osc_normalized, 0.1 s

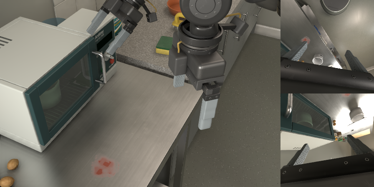R 557 -400 316, 70 19 -69, -26 97 0, 110. L 455 -43 374, 0 0 -100, 0 100 0, 110. Camera 675 359 779, -22 -72 -65, -96 29 0

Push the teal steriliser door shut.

done
